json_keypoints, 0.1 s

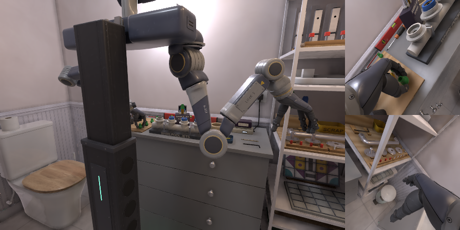R 209 -565 188, 0 1 -100, 50 -87 -1, 96, tips 15 -12 123, 21 106 124, 4 106 125, -13 107 122, -28 104 102. L 377 268 31, 0 0 -100, -94 33 0, 22, tips 15 -27 124, 24 -64 126, 6 -64 125, -10 -40 63, -21 -39 57. Base. Camera -524 -485 388, 85 47 -24, 48 -88 -1
{"right": {"points": [209.3, -565.4, 308.3, 180.1, -514.4, 188.7, 238.2, -614.8, 187.9], "thumb": [15.0, -12.0, 123.1], "index": [21.1, 105.6, 124.2], "middle": [3.9, 106.3, 125.3], "ring": [-12.5, 106.7, 121.6], "little": [-28.1, 104.4, 102.2]}, "left": {"points": [376.6, 267.8, 151.4, 357.2, 274.9, 31.4, 396.4, 261.3, 31.5], "thumb": [14.9, -27.4, 124.4], "index": [24.2, -63.7, 125.6], "middle": [6.5, -64.2, 124.8], "ring": [-9.7, -40.0, 63.2], "little": [-20.9, -39.2, 57.0]}, "base": [0.0, 0.0, 0.000]}

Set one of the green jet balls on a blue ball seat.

{"right": {"points": [209.3, -565.7, 308.3, 180.0, -514.6, 188.7, 238.1, -615.0, 187.8]}, "left": {"points": [379.8, 263.0, 177.8, 367.7, 268.4, 57.8, 392.1, 258.3, 57.8], "thumb": [15.9, -39.2, 121.6], "index": [23.2, -57.1, 123.8], "middle": [6.3, -60.2, 123.4], "ring": [-9.7, -40.1, 60.2], "little": [-20.0, -39.2, 55.1]}, "base": [-0.2, 0.2, 0.000]}
